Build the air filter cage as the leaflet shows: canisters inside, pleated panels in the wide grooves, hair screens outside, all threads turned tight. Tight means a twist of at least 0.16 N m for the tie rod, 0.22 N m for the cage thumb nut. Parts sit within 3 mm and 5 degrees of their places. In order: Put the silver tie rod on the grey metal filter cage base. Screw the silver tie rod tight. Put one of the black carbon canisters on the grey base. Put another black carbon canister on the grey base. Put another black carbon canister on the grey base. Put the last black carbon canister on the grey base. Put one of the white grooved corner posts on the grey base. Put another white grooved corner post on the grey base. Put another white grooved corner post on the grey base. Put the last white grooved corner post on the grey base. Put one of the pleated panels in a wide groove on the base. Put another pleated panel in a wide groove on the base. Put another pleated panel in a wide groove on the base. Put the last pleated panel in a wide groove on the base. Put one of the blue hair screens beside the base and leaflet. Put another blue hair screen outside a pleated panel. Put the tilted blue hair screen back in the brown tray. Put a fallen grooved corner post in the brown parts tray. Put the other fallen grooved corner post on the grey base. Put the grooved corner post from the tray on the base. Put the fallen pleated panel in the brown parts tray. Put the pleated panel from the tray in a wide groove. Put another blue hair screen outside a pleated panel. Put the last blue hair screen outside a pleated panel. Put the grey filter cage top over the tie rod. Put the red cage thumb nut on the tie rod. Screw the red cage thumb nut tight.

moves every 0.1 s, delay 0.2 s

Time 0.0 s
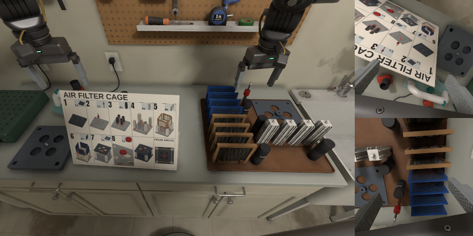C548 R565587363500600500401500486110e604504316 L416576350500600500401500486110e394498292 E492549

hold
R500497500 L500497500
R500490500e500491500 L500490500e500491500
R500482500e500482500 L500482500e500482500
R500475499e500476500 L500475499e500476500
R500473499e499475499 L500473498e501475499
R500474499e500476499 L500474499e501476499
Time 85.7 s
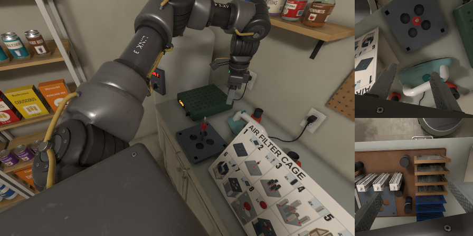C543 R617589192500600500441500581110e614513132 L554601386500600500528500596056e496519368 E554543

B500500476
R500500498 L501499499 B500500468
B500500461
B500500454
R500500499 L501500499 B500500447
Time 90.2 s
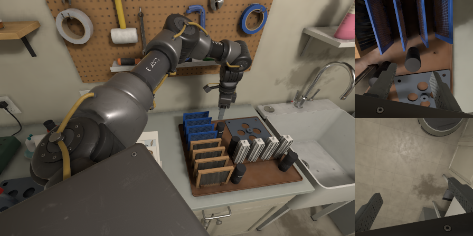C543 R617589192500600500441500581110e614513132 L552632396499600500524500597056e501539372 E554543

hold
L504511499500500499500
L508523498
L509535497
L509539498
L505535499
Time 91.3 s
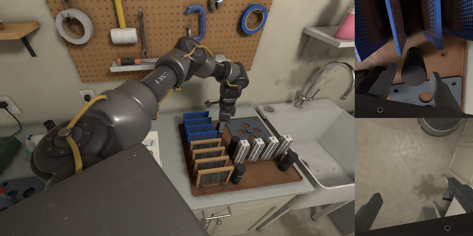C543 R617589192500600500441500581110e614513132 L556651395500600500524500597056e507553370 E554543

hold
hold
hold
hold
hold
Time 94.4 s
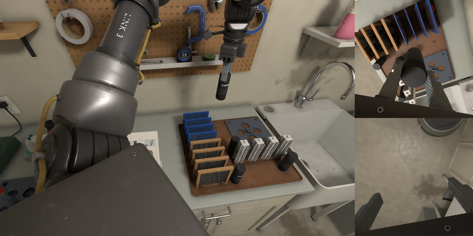C543 R617589192500600500441500581110e614513132 L545577387500600500546499589038e488501361 E554543

B500500522
L499500501 B500500529
B500500535
R499499501 B500500541
B500500548
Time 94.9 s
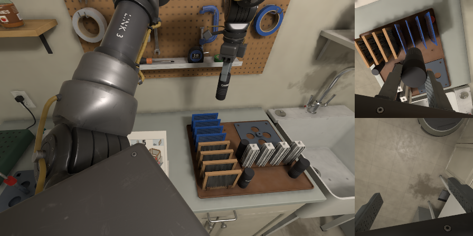C543 R617589192500600500441500581110e614513132 L545577387500600500546500589038e488501361 E554543

R500500501 B500500554
L499500501 B500500559
B500500564
B500500568
B500500573
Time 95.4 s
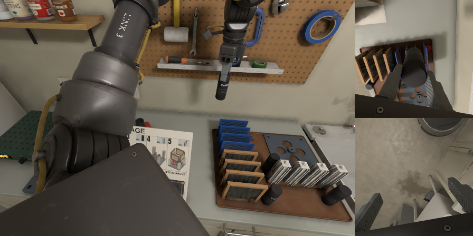C543 R617589193500600500441500581110e614513132 L545577387500600500546500589038e488501361 E554543

L498499500 B500500576
R499499500 B500500579
B500500580
B500500582
B500500583
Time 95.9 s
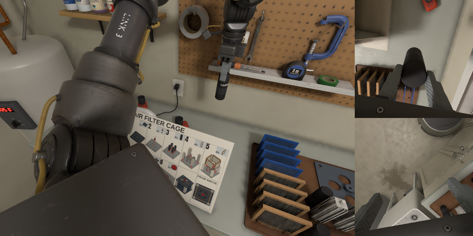C543 R617589193500600500441500581110e614513132 L544577387500600500546500589038e488501361 E554543

R499500500 B500500584
B500500583
B500500583
B500500582
B500500579
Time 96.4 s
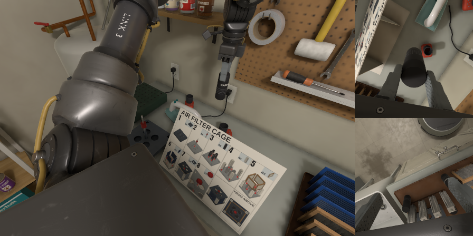C543 R617589193500600500441500581110e614513132 L544577387501600500546500589038e488501361 E554543

B500500576
R500500499 B500500572
B500500568
B500500564
B500500559
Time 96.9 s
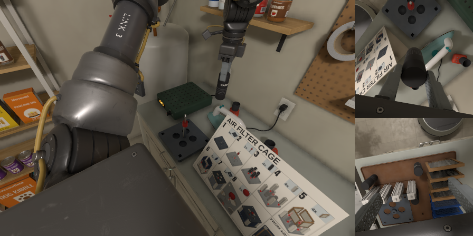C543 R617589193500600500441500581110e615513132 L544577387501600500546500589038e488501361 E554543

B500500554
L501500499 B500500546
B500500541
R500500498 L501499499 B500500534
B500500528
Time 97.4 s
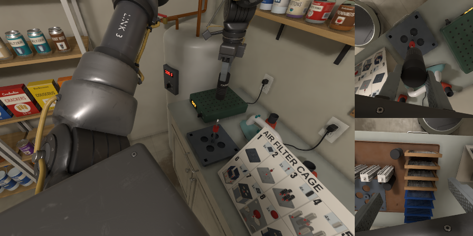C543 R617589193500600500441500581110e615513132 L545577387501600500546500589038e488501360 E554543

L501499499 B500500520
R500500499 B500500513
B500500506
hold
hold
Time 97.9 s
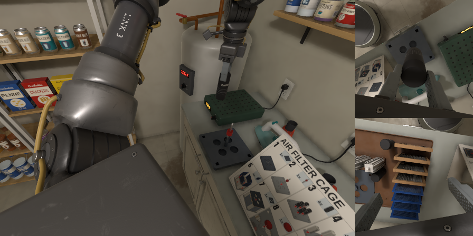C543 R617589193500600500441500581110e615513132 L545577387501600500546499589038e488501360 E554543

L502510498
L505524498500501500500
L508540497500502500500
L511550497500502500500
L513557496500502500500
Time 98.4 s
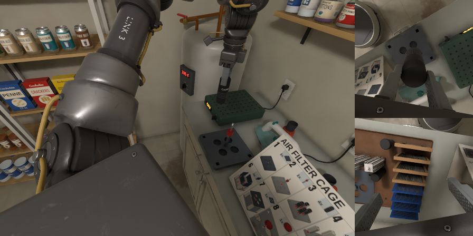C543 R617589193500600500441500581110e615513132 L547586387500600501547499588038e490506364 E554543

L513560495500502500500
L511560495e513542514
L509560495e511547514
L505560498
L501560500e507545509
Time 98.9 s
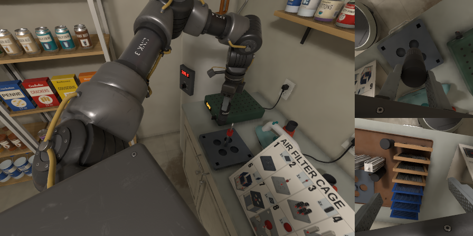C543 R617589193500600500441500581110e614513132 L553616384500600500549500587038e496526370 E554543

L499557500e505543507
L499550500e505537504
R500500500 L499536500e505523501
L500523500
L500510499
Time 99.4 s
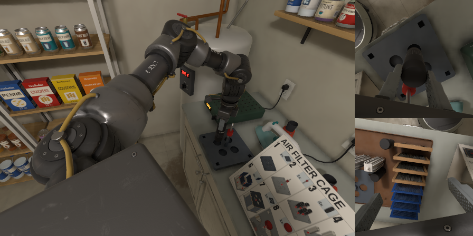C543 R617589193500600500441500581110e614513132 L553643384500600500549500587038e500544373 E554543

L500503499
hold
hold
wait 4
L499499501
L498500501
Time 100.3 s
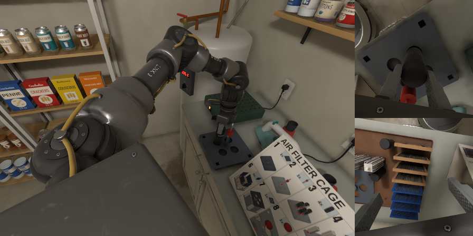C543 R617589193500600500441500581110e615513132 L553646384500600500549500587038e500546373 E554543

L498501501
L499503500
L500505500
L500505500
L500505500
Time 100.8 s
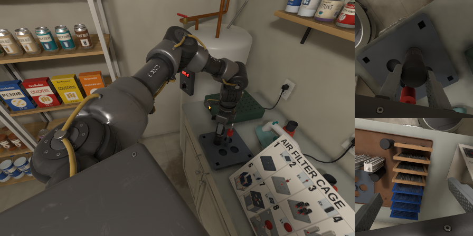C543 R617589193500600500441500581110e615513132 L553647384500600500549500587038e500547373 E554543

L500505500
L500506500
L500505500
L499504499
hold
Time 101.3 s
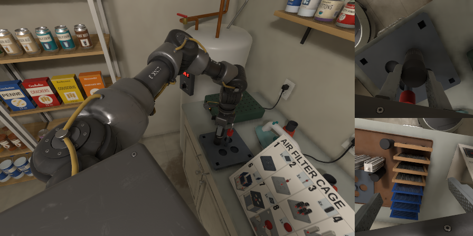C543 R617589193500600500441500581110e615513132 L553650384500600500549500587038e501549373 E554543

hold
hold
L500502500499500500518
hold
hold
hold
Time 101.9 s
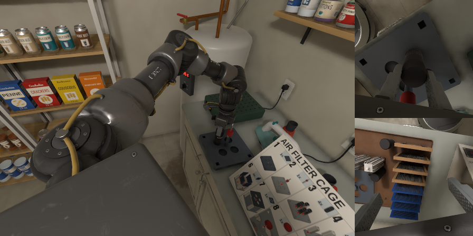C543 R617589193500600500441500581110e615513132 L553650385500600500549499587038e501549373 E554543

hold
hold
L499497500
L499486500
L500472500
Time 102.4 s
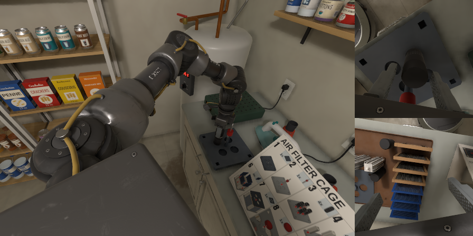C543 R617589193500600500441500581110e615513132 L553650384500600500549500587056e501549373 E554543

L500455500500501500500
L500443500500502501500
L500435499500509501500e493458495
L500434499499516500500e495455492
L500437499499522500500e496458490
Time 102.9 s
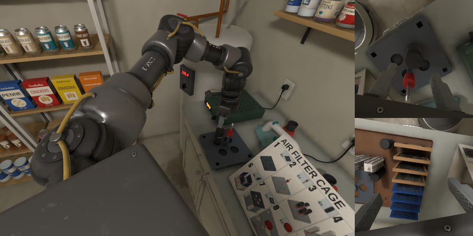C543 R617589193500600500441500581110e615513132 L553627384500600500553500585056e497535372 E554543

L500442499499525501500
L500457496500523501500
L501474493500517501500
L501489494
hold
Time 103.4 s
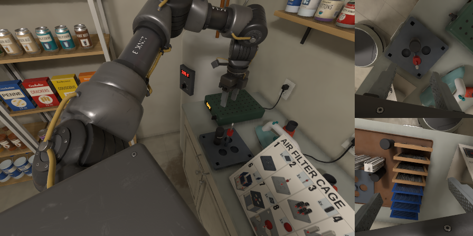C543 R617589193500600500441500581110e615513132 L553602383500600500581500559056e495518368 E554543

hold
L500501501500500500500
hold
L500500499500501500500 B500500499
B500500495
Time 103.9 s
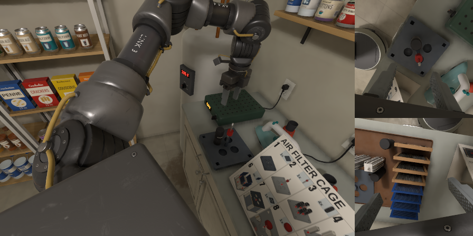C543 R617589193500600500441500581110e615513132 L553601382499600499582501558056e495518368 E554543

R500500499 B500500487
R500500499 B500500479
L501499499 B500500473
R500500498 B500500468
B500500461
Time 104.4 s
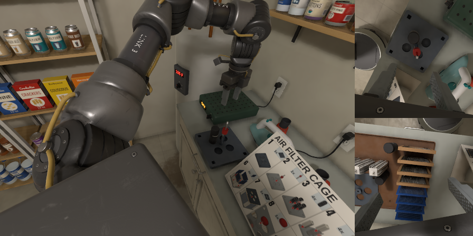C543 R617589192500600500441500581110e615513132 L553601382499600499582501557056e495518367 E554543

L501500500 B500500455
B500500449
R500500499 B500500444
B500500439
B500500434
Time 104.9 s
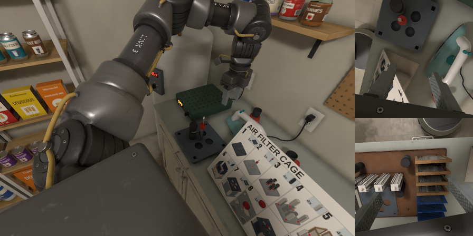C543 R617589192500600500441500581110e614513131 L554601382499600499582501557056e496518367 E554543

B500500431
L500499499 B500500427
B500500424
R500500499 B500500420
L500500499 B500500418
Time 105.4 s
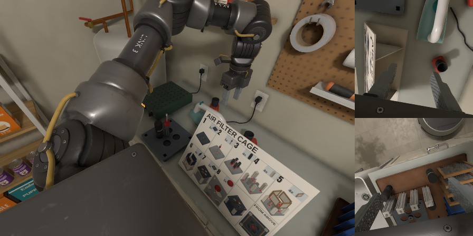C543 R617589192500600500441500581110e614513131 L554601382499600499582501557056e496518367 E554543

B500500417
B500500416
B500500416
B500500417
B500500417
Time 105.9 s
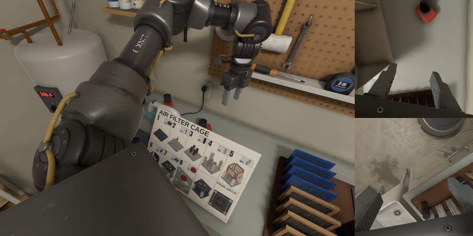C543 R617589192500600500441500581110e614513131 L554601382499600499582501557056e496518367 E554543

B500500418
B500500420
B500500423
B500500425
B500500427
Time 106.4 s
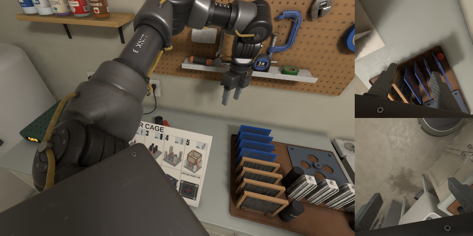C543 R617589192500600500441500581110e614513131 L554601382499600499582501557056e496518367 E554543

B500500431
B500500435
B500500440
B500500446
L499500501 B500500451
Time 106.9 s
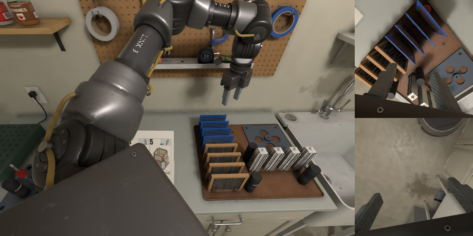C543 R617589192500600500441500581110e614513131 L554601382499600499582501557056e496518367 E554543

R499499501 B500500457
L498500501 B500500463
B500500469
R500500501 B500500476
B500500483
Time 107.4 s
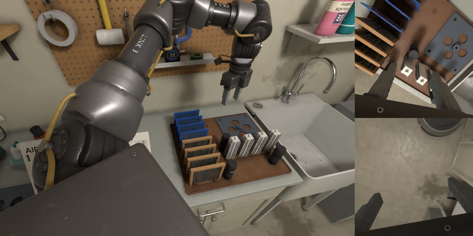C543 R617589192500600500441500581110e614513132 L553601382499600499582501557056e496518368 E554543

R500500502 L499500501 B500500489
hold
hold
hold
hold
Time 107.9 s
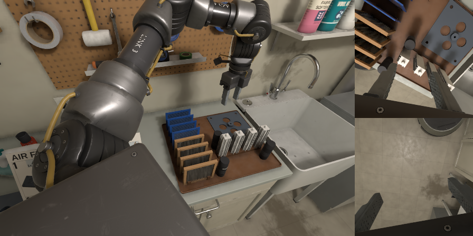C543 R617589193500600500441500581110e614513132 L553601382499600499582501557056e495518368 E554543

hold
hold
L497510500500499500500
L493523501500498500500
L489538502500497500500
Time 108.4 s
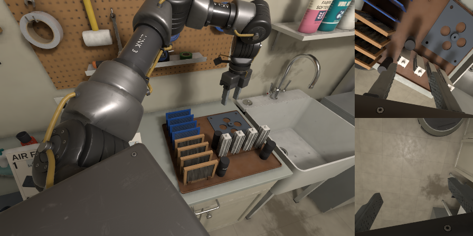C543 R617589193500600500441500581110e614513132 L553602382499600500582501557056e495518368 E554543

L487547503500496499500
L488553502500496499500
L491550501
L496538500501499500500
L498526500
